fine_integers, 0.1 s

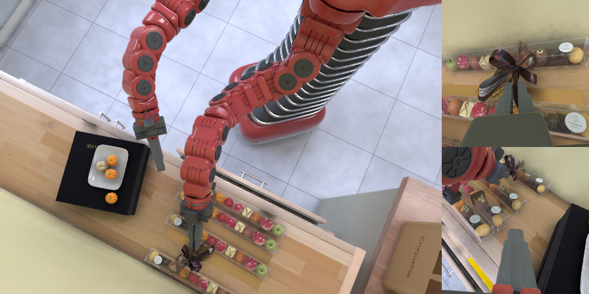R 621 406 104, 3 81 -58, 100 0 5, 0. L 581 636 56, 26 77 -59, 85 -47 -24, 7. Camera 495 573 1029, -5 -19 -98, -97 24 1
62059,40583,10420,-16403,-16868,-9002,0,58072,63614,5617,-20916,-10639,-8611,670

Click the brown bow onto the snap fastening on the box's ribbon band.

60969,41403,10740,-15200,-18770,-9804,0,58804,63304,7999,-22569,-10874,-9405,0
